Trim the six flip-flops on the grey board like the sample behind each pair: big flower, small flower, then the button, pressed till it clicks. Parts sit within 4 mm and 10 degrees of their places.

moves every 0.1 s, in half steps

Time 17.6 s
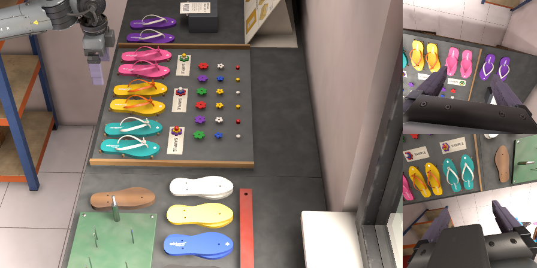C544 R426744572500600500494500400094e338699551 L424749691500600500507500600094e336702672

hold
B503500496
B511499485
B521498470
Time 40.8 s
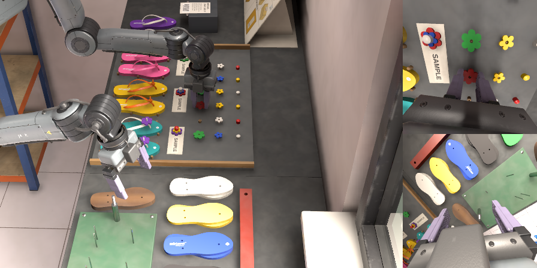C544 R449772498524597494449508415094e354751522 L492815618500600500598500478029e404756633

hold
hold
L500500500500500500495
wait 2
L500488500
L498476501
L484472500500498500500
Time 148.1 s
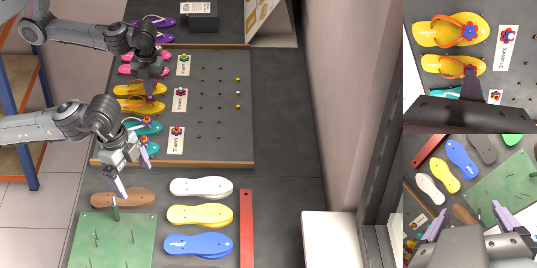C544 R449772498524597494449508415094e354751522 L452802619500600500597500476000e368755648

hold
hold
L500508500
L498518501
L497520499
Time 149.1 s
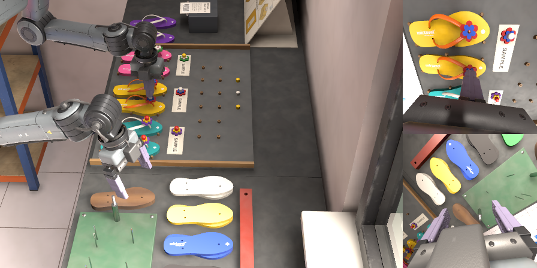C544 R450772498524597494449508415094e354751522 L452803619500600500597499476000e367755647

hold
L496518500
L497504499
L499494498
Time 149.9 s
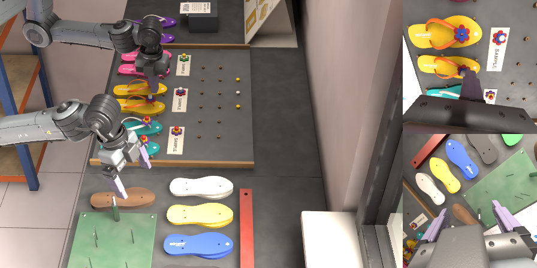C544 R449772498524597494449508415094e354751522 L458799620500600500597500476000e371756647

L585500516
L593504518
L591510519
L591516519
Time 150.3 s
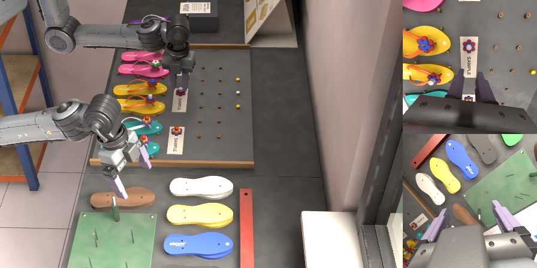C544 R449772498524597494449508415094e354751522 L478801624499600500597501476027e388758640

L590520517
L593520518
L591522519
L591522519
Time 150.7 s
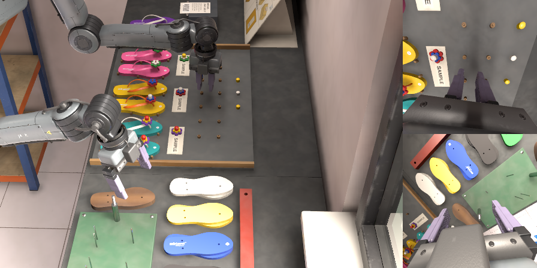C544 R449772498524597494449508415094e354751522 L499806629499600500597501476027e407755635

L591522519
L591518519
L588512517
L569506514
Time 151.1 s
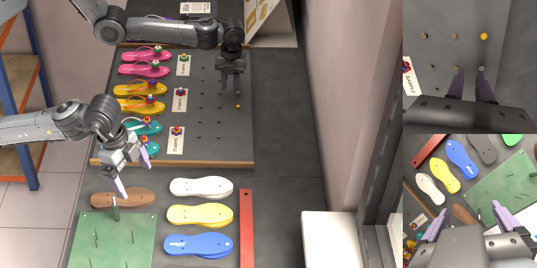C544 R449772498524597494449508415094e354751522 L518810632499600500597501476027e427747633

L548504510
L525504506
L508500502
hold
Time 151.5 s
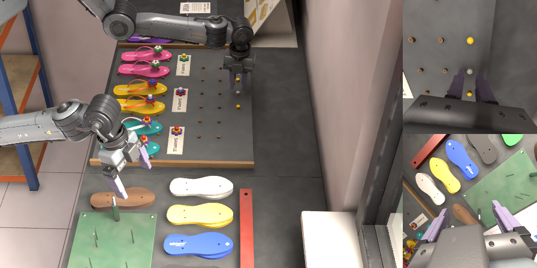C544 R449772498524597494449508415094e354751522 L523810634500600500597500476027e434742633

hold
hold
L500520500
L500538500
L500532500
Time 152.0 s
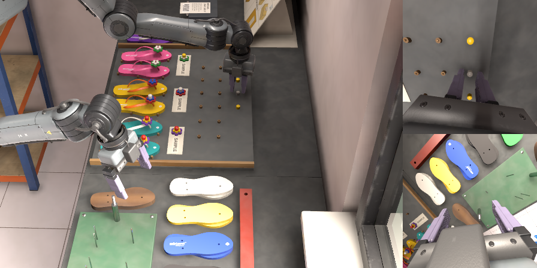C544 R449772498524597494449508415094e354751522 L523814634500600500597500476027e434742633

L500518500
L501508502
hold
L500500500
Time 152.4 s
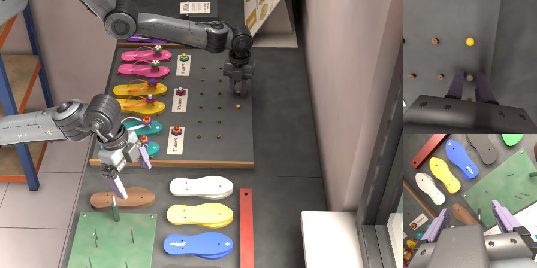C544 R449772498524597494449508415094e354751522 L523817634500600500597500476027e435741633

L499500498500500500473
hold
hold
hold
hold
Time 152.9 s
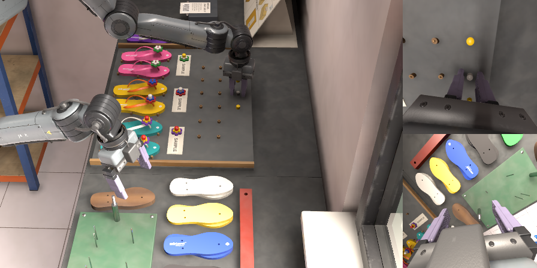C544 R449772498524597494449508415094e354751522 L523817634500600500597500476027e435742633

hold
hold
hold
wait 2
L500488500
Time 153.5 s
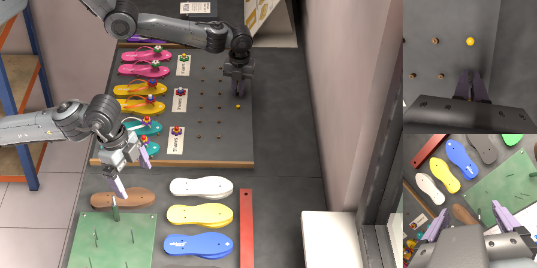C544 R449772498524597494449508415094e354751522 L523817634500600500597500476011e435742633

L498476501
L485470502
L467466504
L440454506
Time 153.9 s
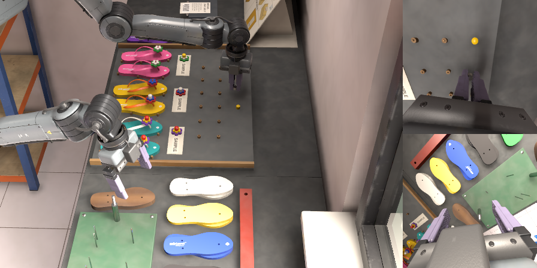C544 R449772498524597494449508415094e354751522 L521811634500600500597500476011e429745634

L423444507
L416454509
L416472509
L416488509e424524518
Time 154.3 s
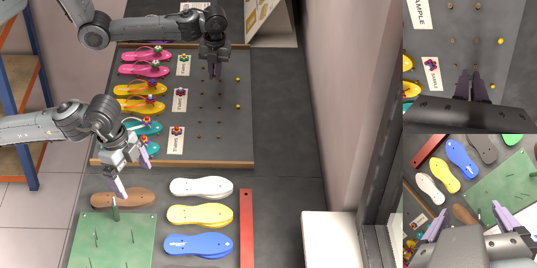C544 R449772498524597494449508415094e354751522 L504801635501600500597500476011e411754637

L416498509e424518518
L416502509e421516513
L416502509e420512511
L416500509e420508511
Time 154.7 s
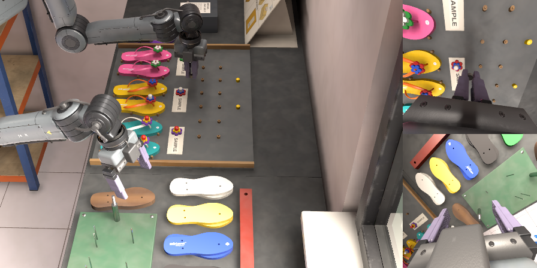C544 R449772498524597494449508415094e354751522 L483800638500600500597500476011e394757640

L418500508e419502510
L418502508e418498508
L419502510e420494507
L428502509e428492504
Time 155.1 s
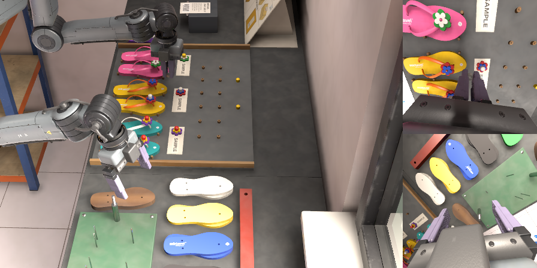C544 R449772498524597494449508415094e354750522 L464800639500600500597500476011e375757642

L440504506e439490500
L457508503e454492498
L472510503e470494497
L485506502e485496498
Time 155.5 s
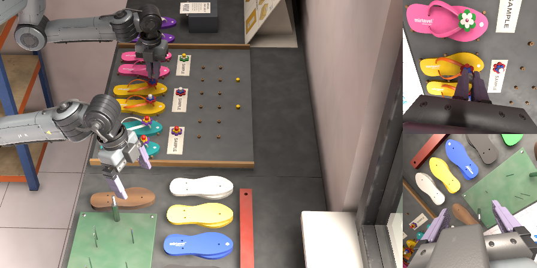C544 R449772498524597494449508415094e354751522 L454801640500600500597500476011e364755641

L496502500e495498499
Le498500501
hold
hold
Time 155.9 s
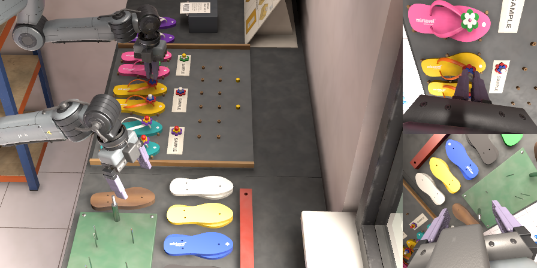C544 R449772498524597494449508415094e354750522 L453802640500600500597500476011e364755641

L498506501
L497510499
L497512499
L500512500
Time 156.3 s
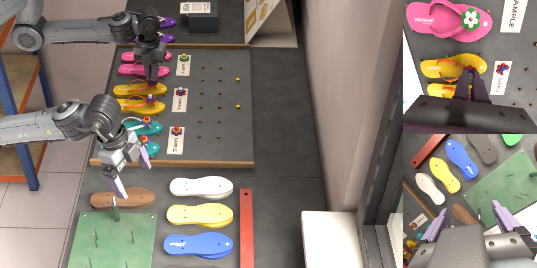C544 R449772498524597494449508415094e354750522 L453804640500600500597500476011e363755641

L500510500
L500506500
L500504500
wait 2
L500504500500500500510
L500504500500500500509
hold
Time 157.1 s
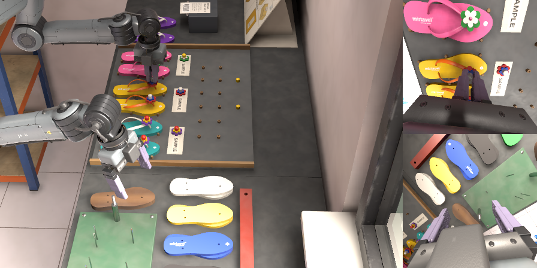C544 R449772498524597494449508415094e354750522 L453805640500600500597500476011e363755640

hold
hold
hold
hold
hold
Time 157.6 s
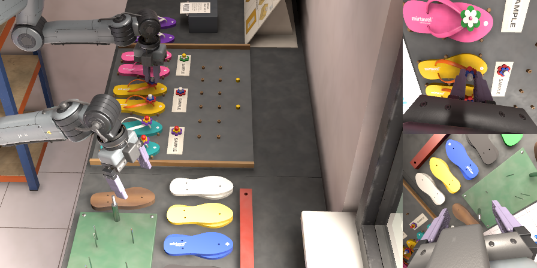C544 R449772498524597494449508415094e354750522 L453805640500600500597500476020e363755640

L500484500
L500472500
L501482502
hold
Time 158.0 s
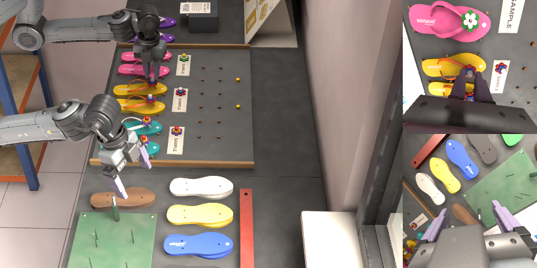C544 R449772498524597494449508415094e354750522 L453801640500600500597500476020e363755641

hold
L500502500500500500480
hold
hold
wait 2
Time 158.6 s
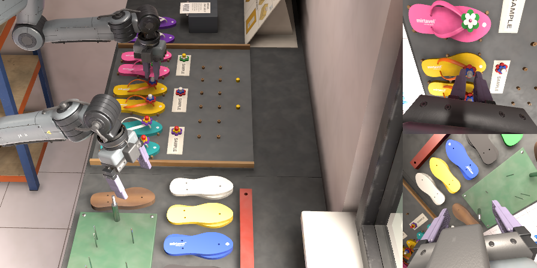C544 R449772498524597494449508415094e354750522 L453802640500600500597500476020e363755641

hold
hold
hold
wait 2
L499508498
